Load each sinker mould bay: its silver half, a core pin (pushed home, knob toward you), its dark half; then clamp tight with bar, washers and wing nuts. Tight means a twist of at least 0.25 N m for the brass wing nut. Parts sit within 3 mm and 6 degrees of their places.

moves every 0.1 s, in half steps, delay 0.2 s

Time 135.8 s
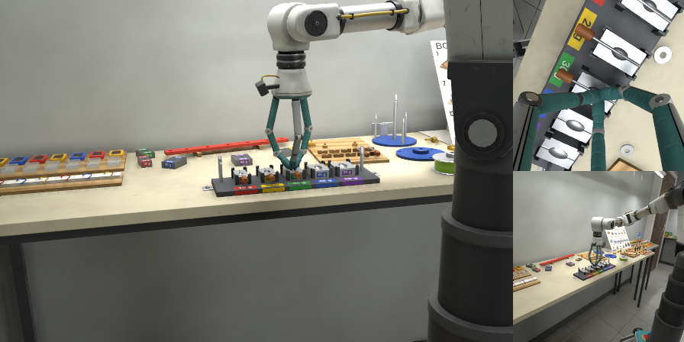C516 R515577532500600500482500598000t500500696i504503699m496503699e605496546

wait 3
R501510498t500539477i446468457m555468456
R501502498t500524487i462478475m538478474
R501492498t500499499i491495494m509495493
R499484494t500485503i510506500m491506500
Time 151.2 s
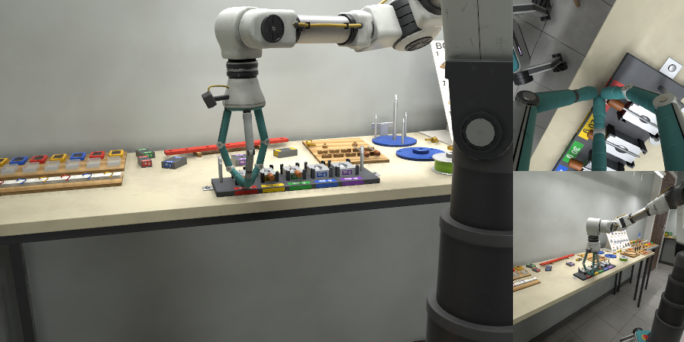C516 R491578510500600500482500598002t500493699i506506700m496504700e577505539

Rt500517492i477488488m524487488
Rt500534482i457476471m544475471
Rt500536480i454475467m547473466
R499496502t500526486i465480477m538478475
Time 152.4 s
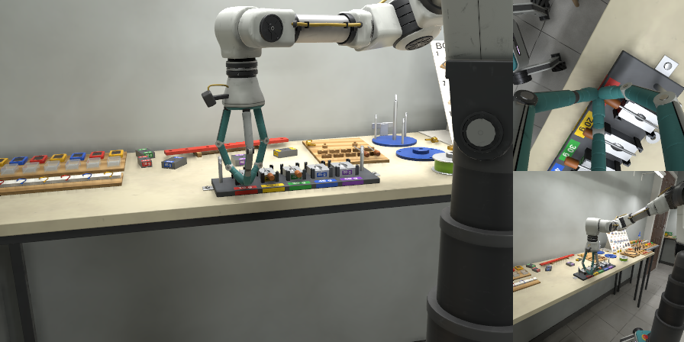C516 R490578511500600500481500598000t500493697i506502698m496502699e577505540

R501498503
Rt500518493i478489489m525487487
Rt500534482i458478471m544476469
R499498497t500538478i453474464m550473461
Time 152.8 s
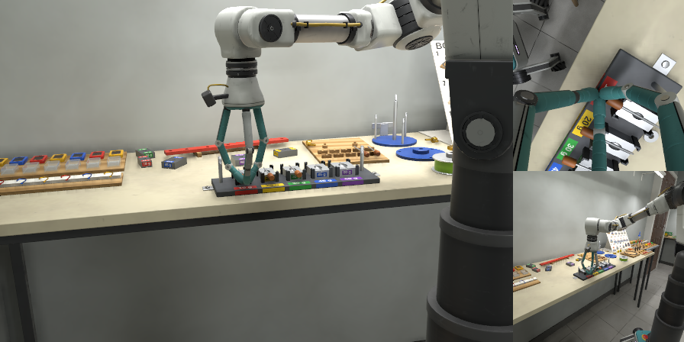C516 R490578512500600500482500598000t500496697i505504697m497504699e577504540

Rt500528485i462479474m541476471
Rt500518491i470484482m531481479
Rt500510496i480489490m521486487
Rt500502499i489495495m511491493
Rt500494503i500500501m501498499
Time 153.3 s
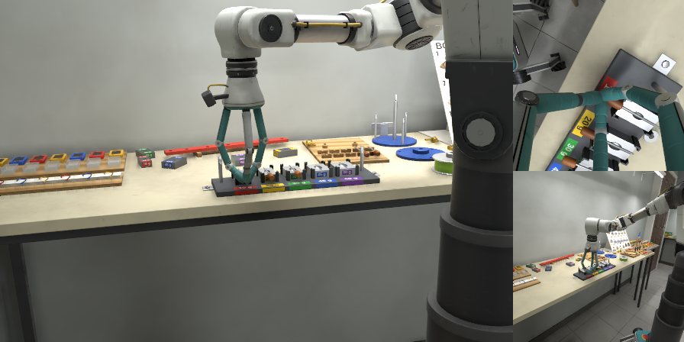C516 R490578512500600500482500598000t500499694i505504697m498505699e577504540

Rt500495502i501501501m500499499
hold
Rt500504498i492497497m508495496
Rt500524489i471484482m530483482
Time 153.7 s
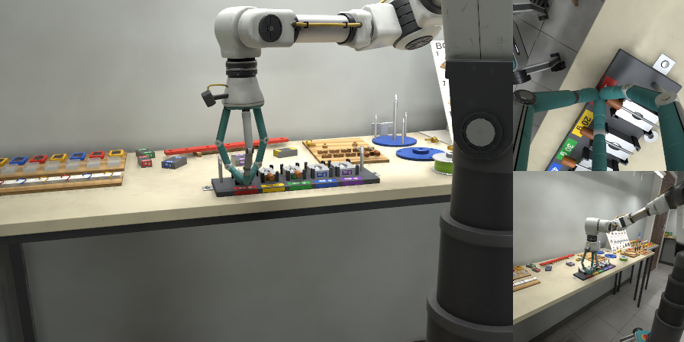C516 R490578512500600500482500598001t500493696i507504698m496504698e577504540

Rt500538478i454474464m547473463
Rt500533481i458477469m543475467
Rt500523488i467481478m534479476
Rt500514494i476486486m524483484
Rt500506498i485491492m515489491
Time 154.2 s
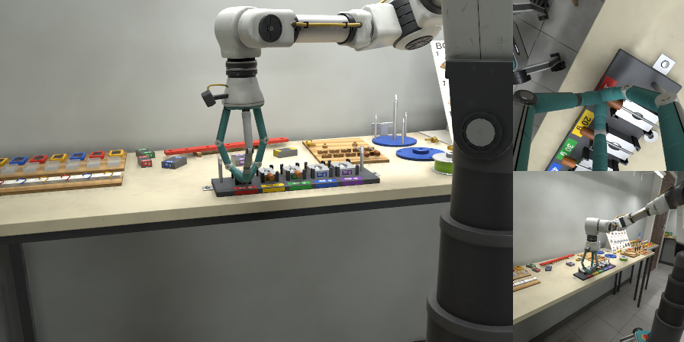C516 R490578512500600500482500598000t500499693i505503696m498504697e577504540

Rt500498501i495496498m505495497
Rt500494503i502500501m498499501
Rm499500501
hold
Rt500506498i491496497m509495496
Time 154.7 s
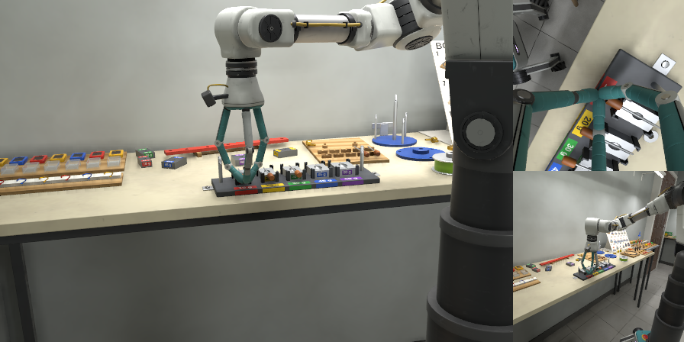C516 R490578512500600500482500598002t500492696i507503697m495503698e577504540

Rt500525489i469483483m531482481
Rt500539478i452473465m548472463
Rt500534481i457476468m544474467
Rt500524488i465481478m534479477
Rt500515494i474486486m524483485
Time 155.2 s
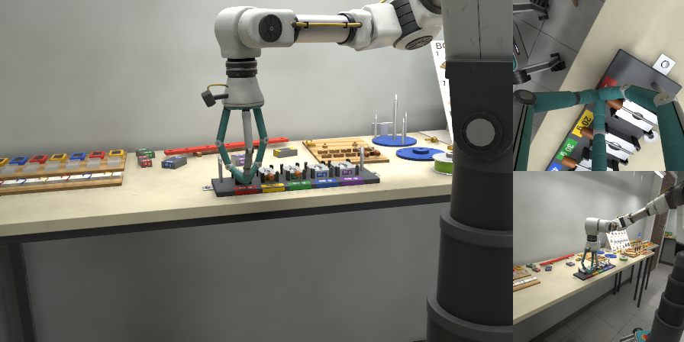C516 R490578512500600500482500598000t500498693i505502696m499504697e577504540

Rt500507498i483492492m514488492
Rt500500501i493498498m504494498
Rt500495502i501502501m497498501
Rt500496502
Ri500502501m499499500
R502498494t500497501i501502501m498501500
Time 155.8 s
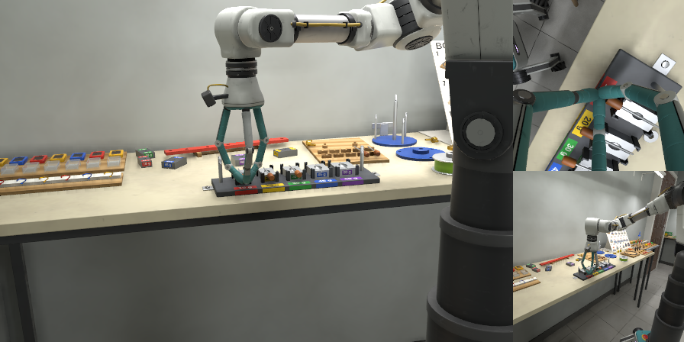C516 R490578512500600500482500598001t500492696i507503698m495503698e577504540

R501498491t500494501i505504501m493504501
R503498488509500501500t500491502i509506502m489506502
R503498485519500503500t500492501i508505501m491506501
R502500487530500505500t500496501m495503501
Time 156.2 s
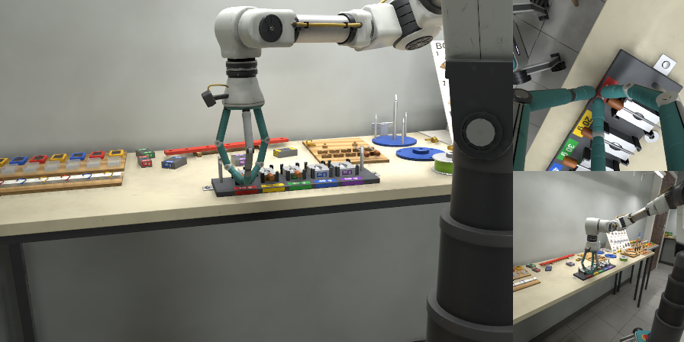C516 R490578512500600501482499598015t500485698i512507699m488506699e577505540

R499502490536500507500t500500501i501500500m499501500e484508492
R497502498529500507500i499499500m501500500
R496500502520500506500
R497500508t500501500m501499500
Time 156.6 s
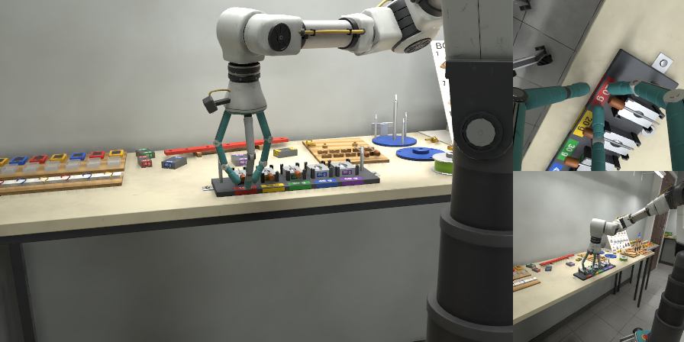C516 R490579511497599516482483597024t500482699i516509700m484509700e575506538

R499500509504500501500m501499500
R498500511t500501500
R497500512i499499500
Rt500501500m501499500
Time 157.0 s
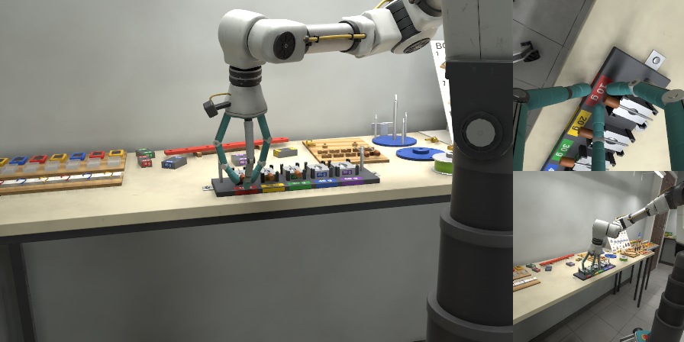C516 R490579513496598521482479596022t500483699i515509700m485508700e574506538

hold
hold
R501498498
hold
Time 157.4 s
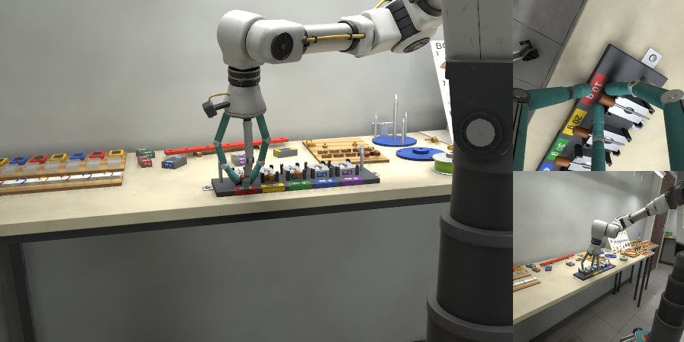C516 R489579515496598521482479596019t500484699i514508699m486508700e575506538

R501498498
Rt500503500i495498500m504498500
Rt500504501i495498501m505497500
Rt500505501i495497501m506497500
Rt500505500i495497500m506497500
Ri493496499m507497500
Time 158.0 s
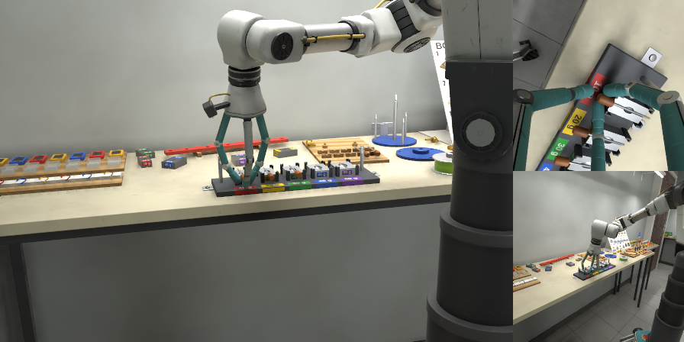C516 R489579515496598521482479596012t500488700i511506701m489505700e575506539

Ri491496497m508497498
Ri489496496m510497497
Ri489497496m510498496
Ri489498496m509499496
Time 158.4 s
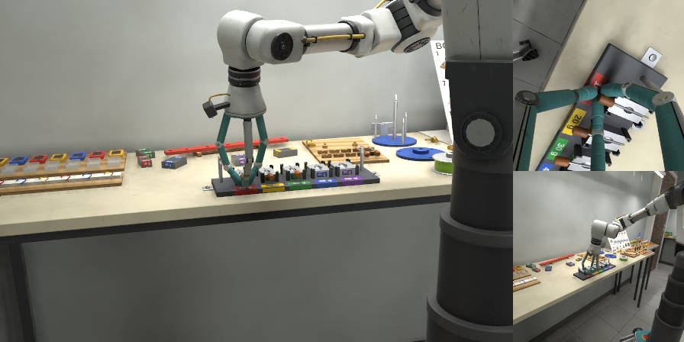C516 R489579515496598521482479596003t500492700i507503700m494503700e575506538

Ri495500498m504500498
Ri499501500m501500500
Ri500501500m499500500
Ri501500500
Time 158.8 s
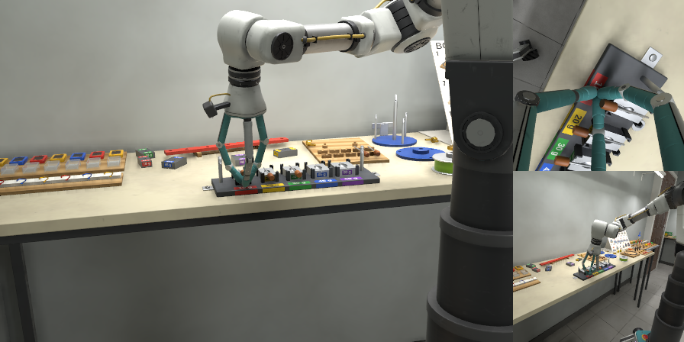C516 R489579515496598521482479596001t500492700i505503699m495503700e575506539

hold
hold
hold
hold
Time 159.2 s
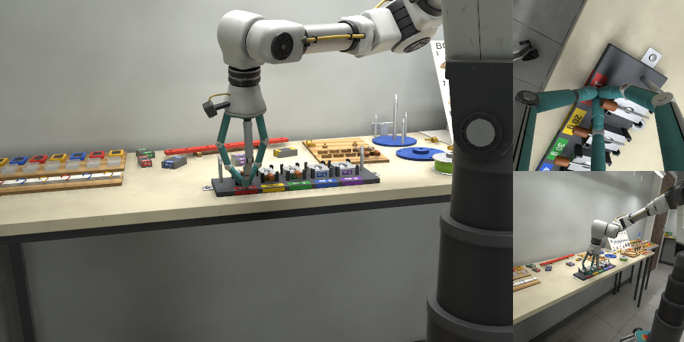C516 R489579515496598521482479596002t500492700i506503699m494503699e575506539

R499496497
R501494496
R501492496
R501492496
R501492496
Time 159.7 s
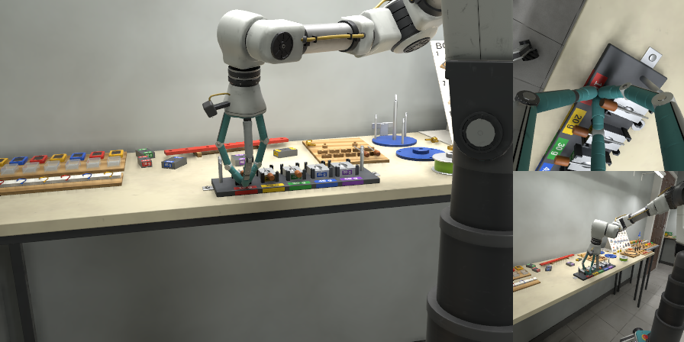C516 R489579514496598521482479596002t500492700i506503699m494503699e575506539

hold
R501494496
hold
hold
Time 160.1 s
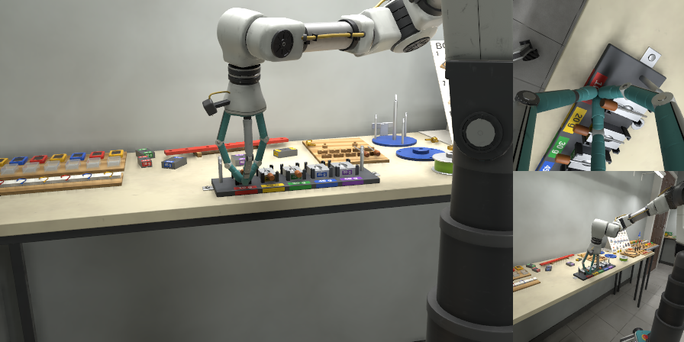C516 R489578514496598521482479596002t500492700i506503699m494503699e574505539

R501496498
hold
hold
hold
R501498496
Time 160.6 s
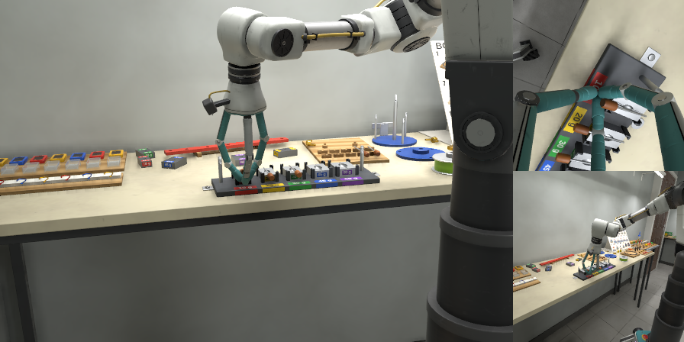C516 R489578514496598521482479596002t500492700i506503699m494503699e574505539

hold
R502498494
R502500494
R503500492
R501500491
hold
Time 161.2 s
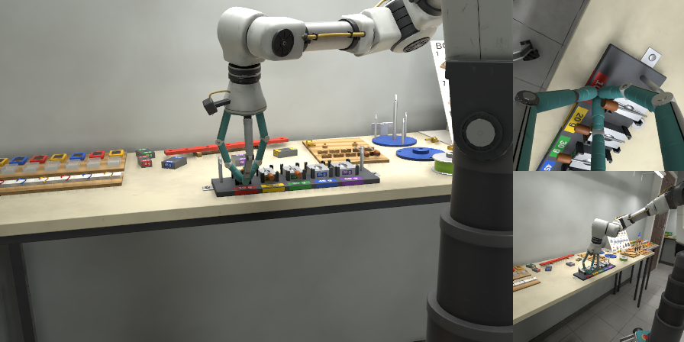C516 R490578514496598521482479596002t500492700i506503699m494503699e574506539

R500498493
R502498494
hold
hold
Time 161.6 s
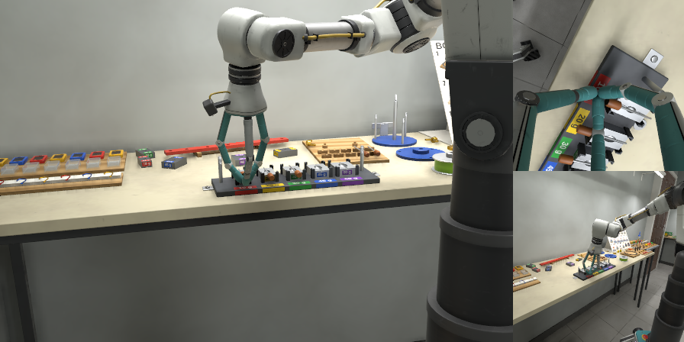C516 R490578513496598521482479596002t500492700i506503699m494503699e574506538

hold
R499498497
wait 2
R499496497t500495500i505504500m494504500
R501494498t500493500i507505500m493505500
R501490498m494504500
R500488500t500498500
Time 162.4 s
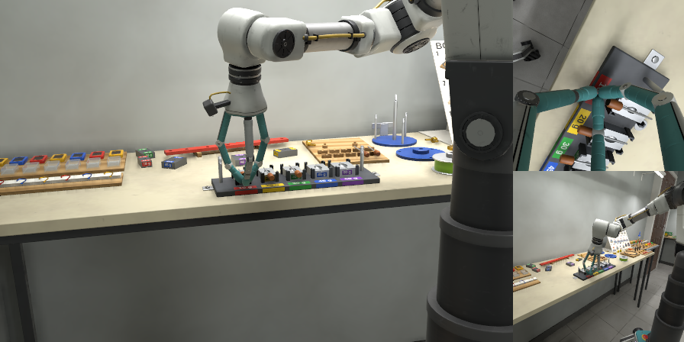C516 R490578513496598521482479596008t500489700i509505699m491505699e574506538

R499490502
R498492506
R498496506
R499496509
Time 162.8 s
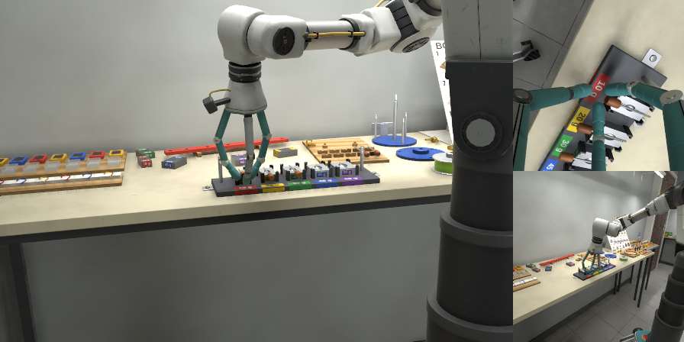C516 R490577513496598521482479596018t500485700i513508699m487508699e574505539

R498498506
R498498506
hold
hold
